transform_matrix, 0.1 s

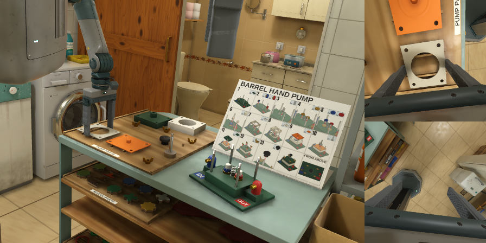R 435 -289 496, 0 0 -100, 0 -100 0, 128. L 80 580 26, 0 0 -100, -53 -85 0, 109. Camera 411 -687 530, -1 95 -32, 99 5 11
right matrix: 1.000 0.000 -0.002 0.435 0.000 -1.000 0.001 -0.289 -0.002 -0.001 -1.000 0.496; gripper: 0.128
left matrix: 0.848 -0.530 0.005 0.080 -0.530 -0.848 -0.001 0.580 0.004 -0.002 -1.000 0.026; gripper: 0.109

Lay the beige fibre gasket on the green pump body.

right matrix: 1.000 -0.001 -0.002 0.435 -0.001 -1.000 0.002 -0.289 -0.002 -0.002 -1.000 0.496
left matrix: 0.848 -0.531 0.005 0.080 -0.531 -0.848 0.000 0.579 0.004 -0.002 -1.000 0.028; gripper: 0.105
